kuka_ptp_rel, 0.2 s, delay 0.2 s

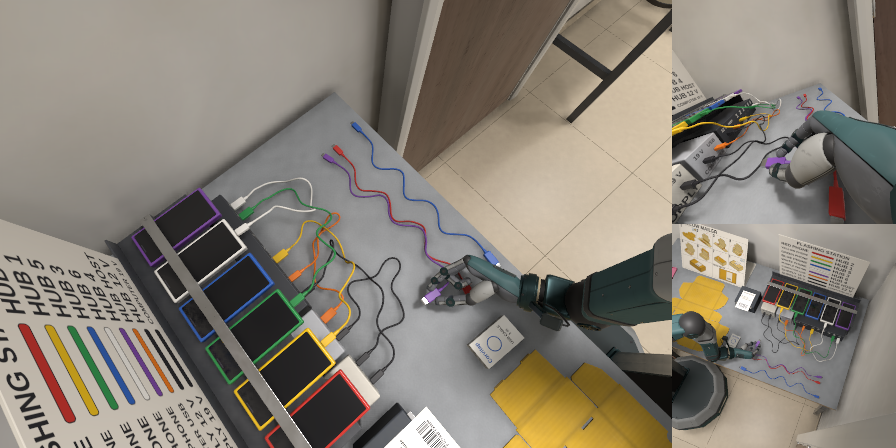R joints -33 83 105 -77 73, 499 330 44, 25 85 -46, 96 -29 0, 4, tips 15 35 124, 16 62 126, 6 45 62. Torso joints 814. Base. Camera 538 502 719, 27 -16 -95, -64 -77 -5

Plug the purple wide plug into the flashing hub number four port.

PTP_REL {A1 -1.21, A2 -5.70, A3 6.41, A4 -3.24, A5 2.27}
GRIP(0.0)
SET_thumb({thumb_x 0.0, thumb_y 3.1, thumb_z -1.1})
SET_index({index_x 0.0, index_y -4.3, index_z -1.9})
